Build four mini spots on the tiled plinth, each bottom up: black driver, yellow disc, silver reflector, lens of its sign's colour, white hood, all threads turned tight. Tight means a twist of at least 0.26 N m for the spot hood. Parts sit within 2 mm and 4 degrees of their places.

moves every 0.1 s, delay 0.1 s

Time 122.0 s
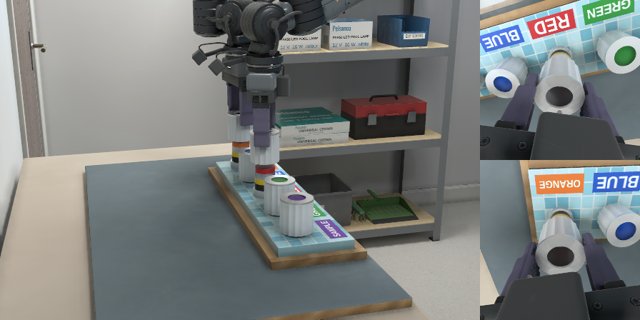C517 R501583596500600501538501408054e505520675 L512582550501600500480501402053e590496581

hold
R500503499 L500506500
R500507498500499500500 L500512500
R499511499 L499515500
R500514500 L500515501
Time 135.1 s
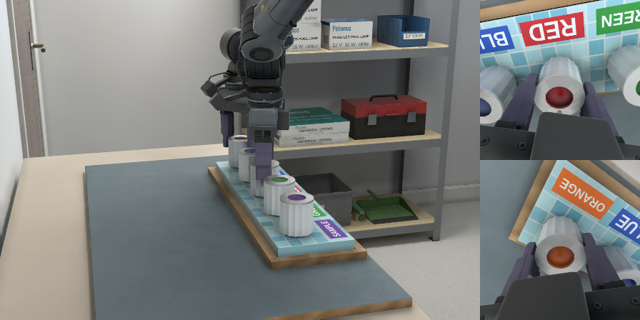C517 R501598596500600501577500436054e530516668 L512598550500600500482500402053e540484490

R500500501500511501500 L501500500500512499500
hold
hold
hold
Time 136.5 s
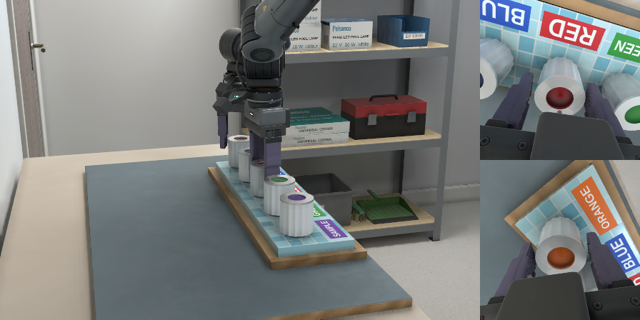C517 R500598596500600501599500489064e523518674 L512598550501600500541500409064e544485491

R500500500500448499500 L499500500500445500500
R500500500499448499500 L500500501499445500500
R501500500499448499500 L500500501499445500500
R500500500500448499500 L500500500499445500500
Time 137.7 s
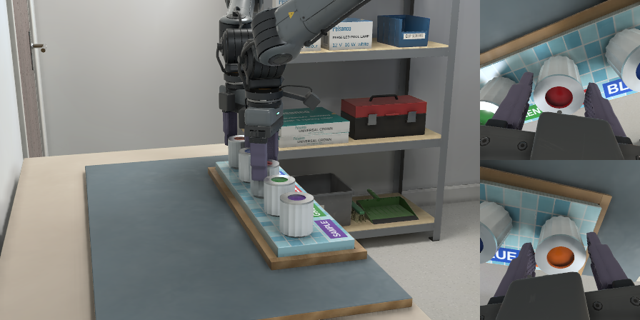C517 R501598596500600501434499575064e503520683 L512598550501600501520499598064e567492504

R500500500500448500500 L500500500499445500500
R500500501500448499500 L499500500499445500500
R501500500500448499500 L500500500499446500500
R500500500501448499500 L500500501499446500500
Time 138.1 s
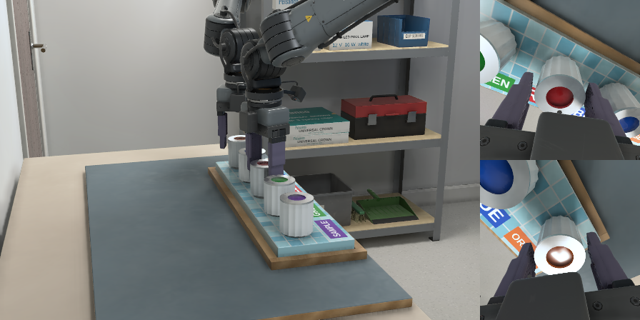C517 R501598596500600500400500504064e496519680 L512598550501600501440500580064e579496518

R500500499501448499500e476495484 L500500500499446500500e520507548
R500500499500448499500 L500500500500446500500
R499500501500449500500 L499500500500446500500e512505551
R500500500500449500500 L500500500499446500500
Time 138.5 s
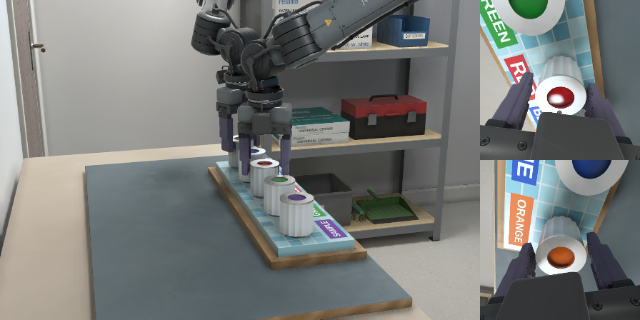C517 R500598596500600500435500424064e482516672 L512598550501600501400501499064e589499546

R500500500500448499500 L499500499499446500500
R500500500501448499500 L499500500499445500500e499502549
R500500500501448500500 L499500501499446499500
R500500499500448500500 L500500499499449499483
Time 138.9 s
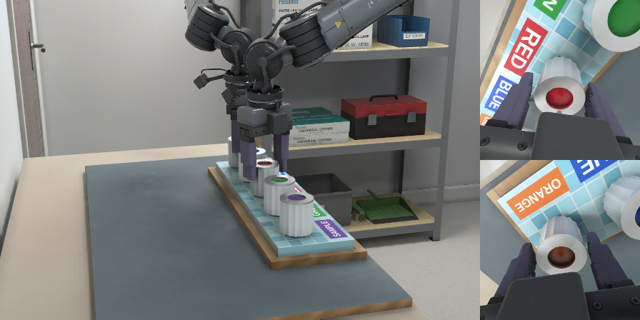C517 R501598596500600501499501400064e473512666 L512598550501600501427501432064e590500563

R500500500500448499500 L500500500499461500500e493499528
R500500500500448499500 L500500500499476500500
R501499499500448499500 L500500499499490500500
R500499500500450499483 L499500500
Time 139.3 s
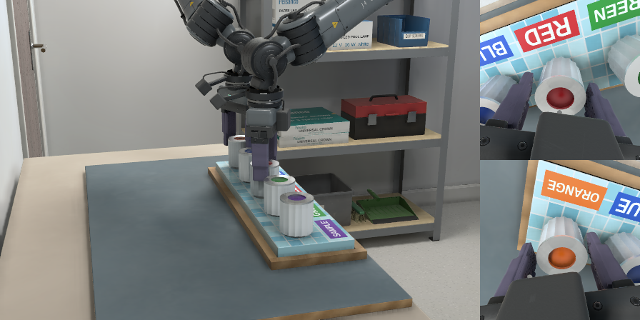C517 R501598596500600501571501429064e463504657 L512598550501600501478501403064e586500577

R500500500500462499500 L500500500500500500500
R500500500500477500500
R501500500500489500500
hold
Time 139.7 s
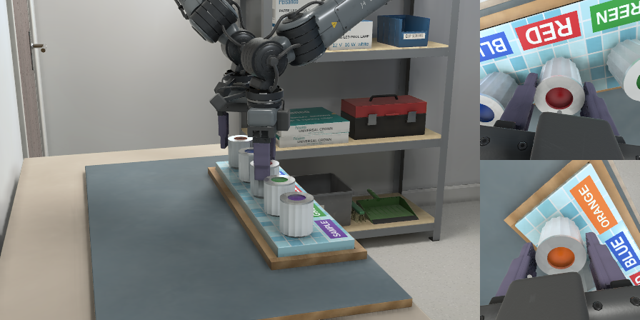C517 R501598596500600501598500481054e458498650 L512598550501600500480500402054e586500578

hold
hold
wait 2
R500500500500523500500 L500500500500523500500
R500500500500546500500 L500500500501545500500e511500462
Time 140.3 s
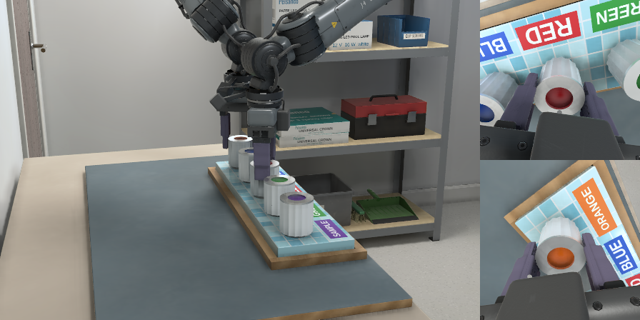C517 R501598596500600501598500478053e458498650 L512598550501600500476500403054e586500578

R500500500500553500500 L500500500501553500500
R500500500500553500500 L500500501501554500500
R500500500500554501500 L500500501501553500500
R499500500500554501500 L500500501501553500500e497498450
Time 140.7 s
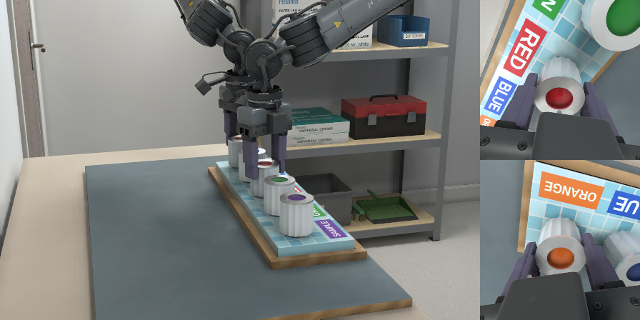C517 R501598596500600501552500415053e464506658 L512598550501600500414501450054e590500559

R499500500500554501500 L500500501501553500500
R499500500500553501500 L500500501501553500500
R499500500500553500500 L500500501500553500500e484494448
R499500501500554500500 L501500501500553500500
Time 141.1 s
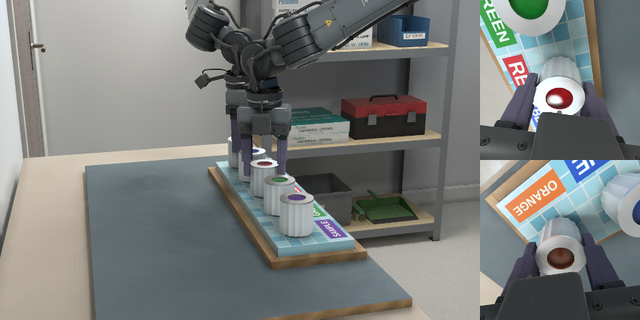C517 R501598596500600500473500404053e474513667 L512598550501600501404500528054e587499537

R499500501501554501500 L501500501500552500500
R499500501501553501500 L501500501500552500500e475491457
R499500501500553500500 L501500501501553500500
R500500501500553500500 L501500501501553500500
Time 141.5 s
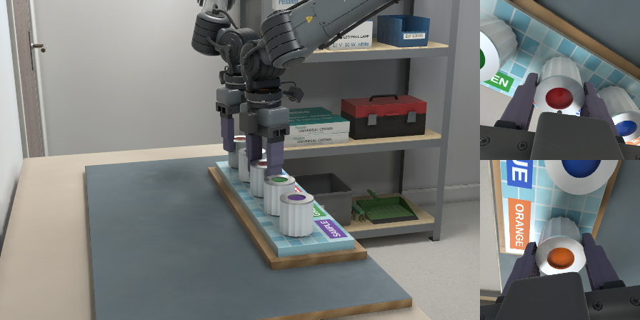C517 R501598596500600500411500454053e487517675 L512598550501600500454500589054e577495516

R500500501501553501500 L501500501501552500500
R500500502501554501500 L501500500501553500500
R500500502500554501500 L501500500501553500500
R500500502501553501500 L501500500501552500500
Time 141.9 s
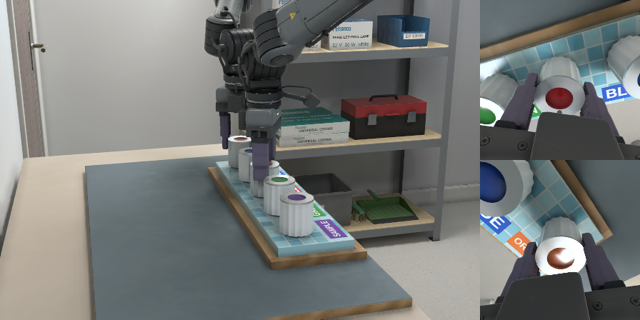C517 R500598596500600500406500534053e497519680 L512598550501600500533500594054e566492504

R500500501501553501500 L501500500501552500500
R501500501501553501500 L501500500501553499500
R501500501501553501500 L501500500501553499500
R501500501501553500500 L501500500501553499500
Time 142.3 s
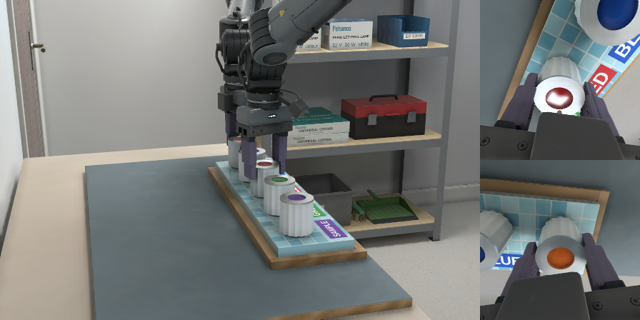C517 R500598596500600500460500592053e505520683 L512598550500600500591500541054e557489497

R501500501501553500500 L501500500501553499500
R501500501501554500500 L501500500501553499500
R501500500501554500500 L501500500501553499500
R501500500501553500500e511500493 L501500500500553499500
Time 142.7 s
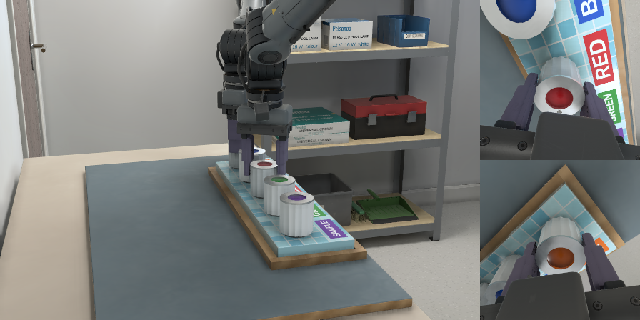C517 R500598596500600500540500592053e511520682 L512598550500600500593500463054e550487493

R501500500500553500500 L501500500500553499500
R501500500500553500500 L501500500500552499500
R501500500500553500500 L501500500500552500500
R500500499500553500500 L500500500500552500500
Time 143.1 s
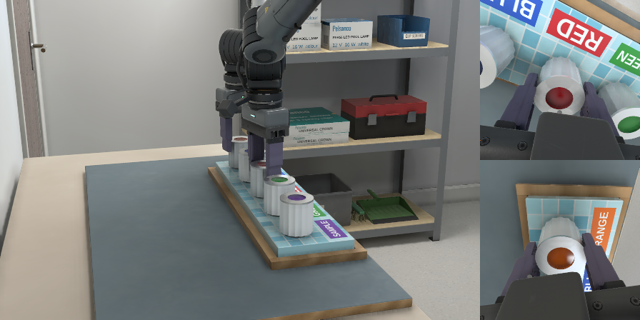C517 R500598596500600501594500534053e517519679 L512598550500600500537500407054e544485491

R500500499500554500500e521495483 L500500500500545500500
R500500499500552501500 L500500500501535500500
R500500499500544501500 L500500500501527500500
R500500500500535501500 L498500500500521500500
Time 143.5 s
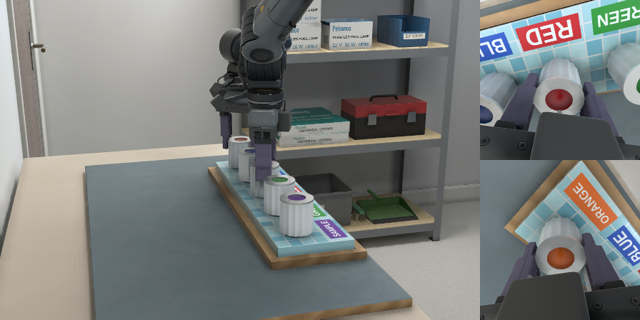C517 R501598596500600501591500458053e526517672 L513598550501600500478500402054e539484490

R500500500500527501500e513495489 L496500501500513500504
R499500499500522501500
R498500498500513501500 L496500502501502501500
R497500498500506501500
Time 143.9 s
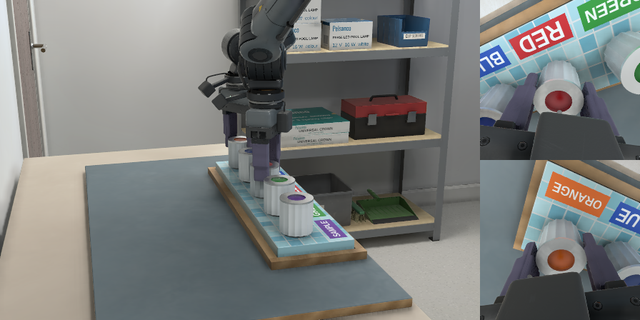C517 R501598597501600501570500429055e532515667 L513598549502600500465500406054e538484490

R498500499500502501504
hold
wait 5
R498500499500509501490e499500500 L496500502501509501490
R498500499500516501500e499500500 L496500502501517501500
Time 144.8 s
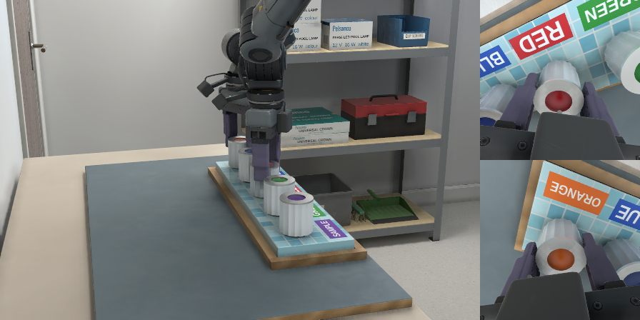C517 R501598597501600501569500427054e533515666 L513598549502600500465500406054e538484490

R499500500500517501500e499501501 L498500501501518501500
R500500501500514501500e497501502 L499500501501514500500
R499500500500511501500 L499500501501508500500
L499500501501504500500
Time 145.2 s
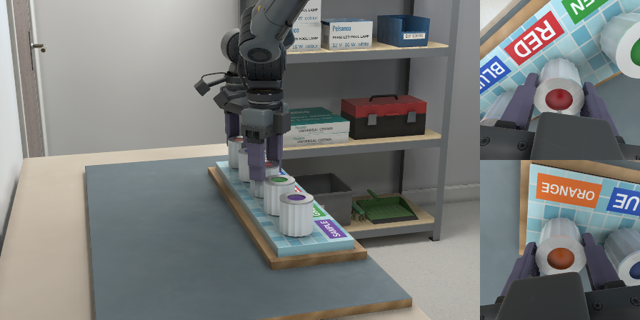C517 R501598596500600500554500416054e532515667 L512598549501600500445500416054e536483489

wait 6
L498500502
hold
hold
L500500500500500500500
hold
hold
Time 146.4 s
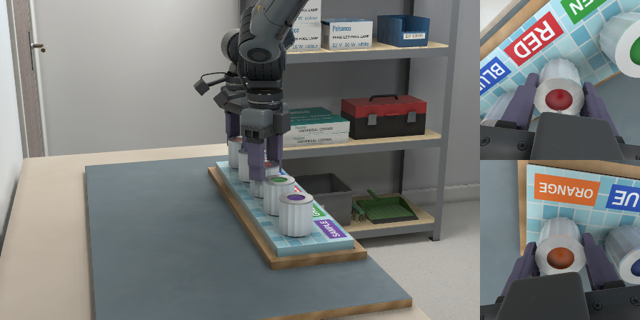C517 R501598596500600500552500415054e532515667 L512598549501600500445500416053e536483489

hold
R499500500500503500516 L499500501500501500517
R499500500500501500500 L498500501501501500500
hold
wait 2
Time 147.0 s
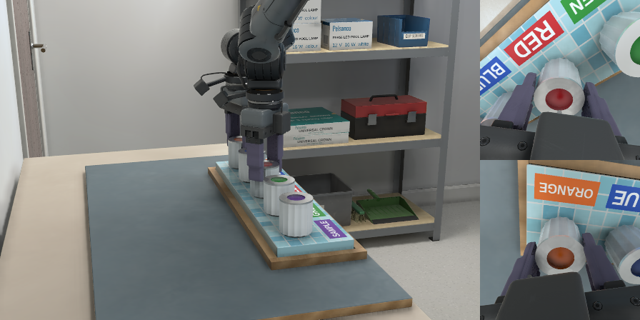C517 R501598596500600500552500414059e532515667 L512598550501600500445501416064e536483489

hold
hold
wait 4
L501500500
hold
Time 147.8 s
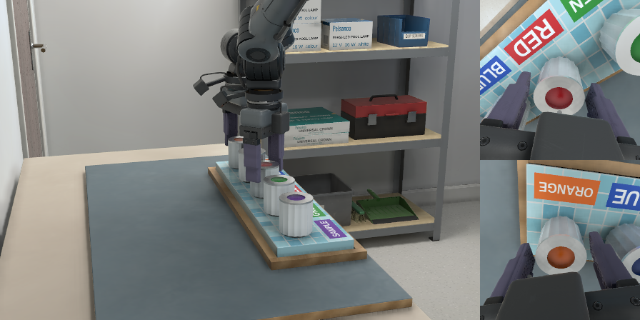C517 R500598596500600500551500414070e532515667 L512598550501600501445501417070e536483489

hold
hold
R501490500500491500500e497501500 L500490500500492500500
R500479499500483500500e487504503 L500478500500484500500
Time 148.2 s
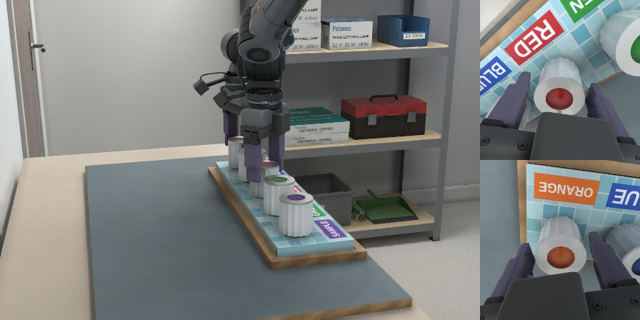C517 R501598596500600501553501415070e532515667 L512598550501600501446501416070e536483489

R499470498500481500500e466509508 L500468499500481500500
R498465499500481500500e438513511 L499463499499480500500
R499467499500480500500e423510511 L499465500499480499500
R500474502501482500500e431502510 L499471500500482499500
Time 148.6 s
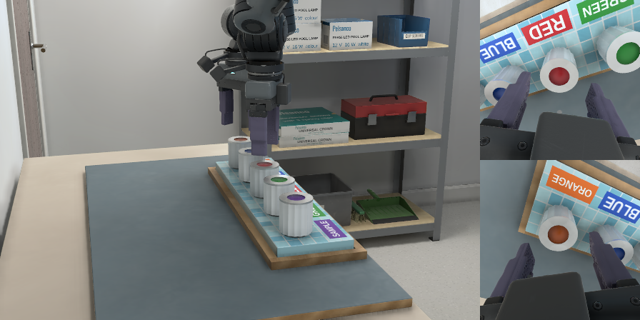C517 R501584595499600500575500434070e518519670 L512584549501600500473500404070e539478486

R500486503502489499500e462499506 L500483500500489500500
R501495501501496499500e489499502
Re499500500
hold
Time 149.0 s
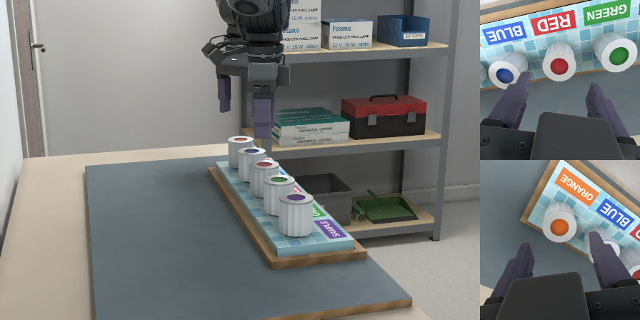C517 R501579596500600501584501445070e499519673 L512577550501600500486500401070e540475484

hold
hold
hold
hold
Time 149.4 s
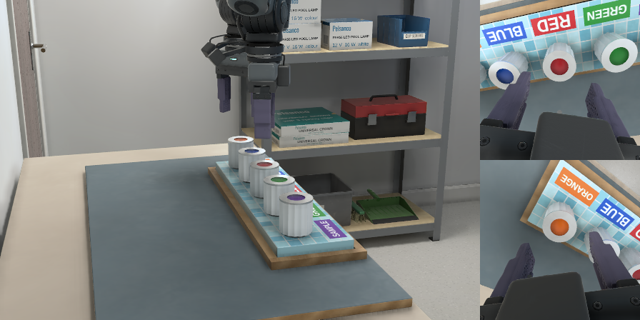C517 R501579596500600501583501445070e499519673 L512578550501600500486500401070e540475484

hold
hold
hold
hold
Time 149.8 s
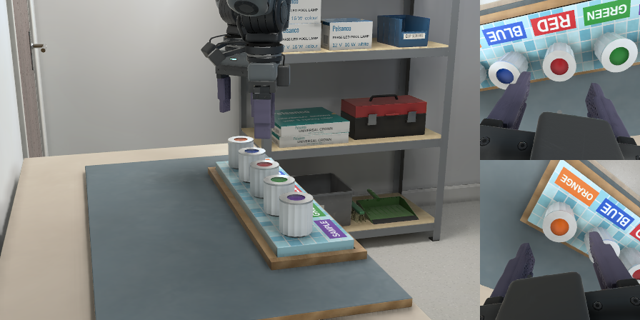C517 R501579596500600501583501445070e499519673 L512578550501600500486500401070e540475484

done
